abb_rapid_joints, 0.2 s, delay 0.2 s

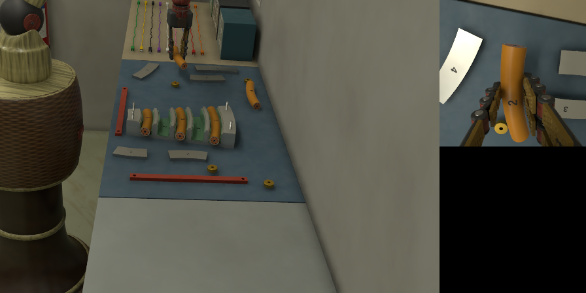R joints -48 31 26 78 1 46 118, 464 494 83, -1 0 -100, 94 34 -1, 31. Torso joints 277. Base. Camera 641 -1599 935, 1 86 -51, 99 4 10
MoveAbsJ [-48.4,31.3,25.6,77.5,0.8,45.6,117.7], vmax, fine, tool0;
g_MoveTo 30.8;
Set_torso [276.6];
Set_base [0.0,0.0,0.0];

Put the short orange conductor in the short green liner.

MoveAbsJ [-42.9,20.6,27.3,87.0,0.8,45.1,88.2], vmax, fine, tool0;
g_MoveTo 21.3;
